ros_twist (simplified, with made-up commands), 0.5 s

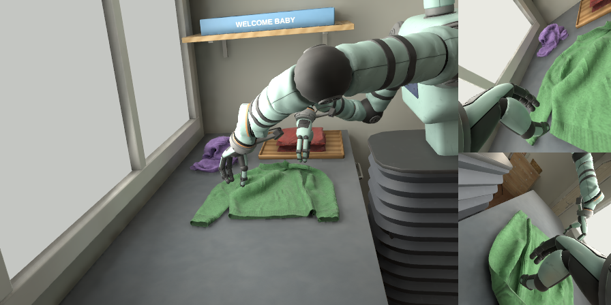R 361 -106 852, 2 10 -99, 21 97 10, 32, tips 13 17 104, 18 62 105, 4 61 105. L 531 136 879, -1 0 -100, -80 60 0, 32, tips 13 -17 104, 18 -61 105, 4 -62 105. Base. Camera 324 1092 1290, 21 -92 -32, -98 -19 -9

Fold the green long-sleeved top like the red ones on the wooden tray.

right_twist: {linear: {x: -0.045, y: 0.072, z: -0.004}, angular: {x: -0.12, y: 0.02, z: 0.09}}
right_gripper: {position: 0.032}
right_thumb: {thumb_x: 0.000, thumb_y: 0.000, thumb_z: 0.000}
right_index: {index_x: 0.000, index_y: 0.000, index_z: 0.000}
right_middle: {middle_x: 0.000, middle_y: 0.000, middle_z: 0.000}
left_twist: {linear: {x: 0.097, y: -0.121, z: -0.042}, angular: {x: 0.01, y: 0.00, z: -0.13}}
left_gripper: {position: 0.032}
left_thumb: {thumb_x: 0.000, thumb_y: 0.000, thumb_z: 0.000}
left_index: {index_x: 0.000, index_y: 0.000, index_z: 0.000}
left_middle: {middle_x: 0.000, middle_y: 0.000, middle_z: 0.000}
cmd_vel: {linear: {x: 0.000, y: 0.000}, angular: {z: 0.000}}
